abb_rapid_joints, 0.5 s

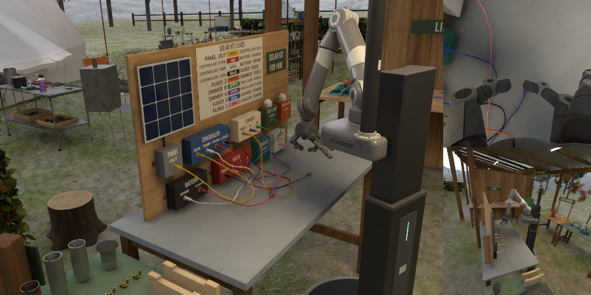R joints 32 42 28 137 73 -38 79, 478 -99 118, 27 -25 -93, -83 -55 -9, 21, tips 0 -23 158, 30 125 157, 0 21 160, -30 125 157. Torso joints 897. Base. Camera -923 1364 851, 78 -53 -33, -57 -82 -4
MoveAbsJ [32.2,42.4,27.9,136.6,73.0,-37.9,78.8], vmax, fine, tool0;
g_MoveTo 20.8;
Set_thumb [0.0,-23.3,158.0];
Set_index [30.3,124.7,157.0];
Set_middle [0.0,20.9,159.9];
Set_ring [-30.3,124.7,156.8];
Set_torso [896.9];
Set_base [0.0,0.0,0.0];

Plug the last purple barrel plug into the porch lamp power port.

MoveAbsJ [16.2,51.6,23.9,131.4,97.7,-50.3,88.5], vmax, fine, tool0;
Set_thumb [0.0,-22.9,157.3];
Set_index [30.3,124.9,157.3];
Set_middle [0.0,21.8,160.3];
Set_ring [-30.3,125.1,156.8];
Set_base [0.1,0.0,0.0];
